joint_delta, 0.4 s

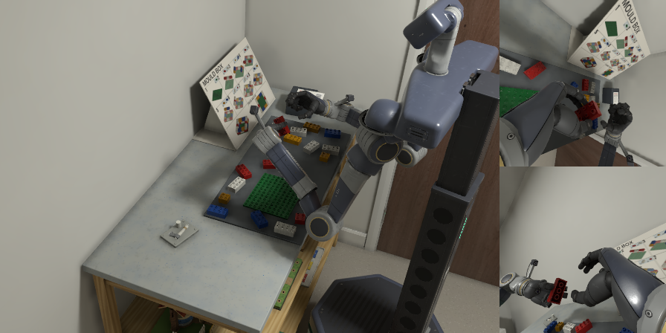R joints 18 7 -9 87 112 -64 -40, 487 -58 213, 8 100 -4, 78 -4 62, 45, tips 15 16 125, 24 77 126, 7 76 126, -10 41 66, -22 39 59. L joints 48 28 -49 103 70 -79 77, 481 59 206, -9 -99 -12, -74 -2 67, 26, tips 15 -26 124, 24 -66 125, 7 -67 125, -10 -43 56, -22 -42 51. Torso joints 604. Base. Camera -300 1441 1269, 43 -66 -62, -83 -56 3

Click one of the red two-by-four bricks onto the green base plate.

R503448494606308636658489t500508499i499494499m500495499r500500498l501501499 L533548478505437433417485t503470489i497514496m499514494r500500500l500500500 B500500500
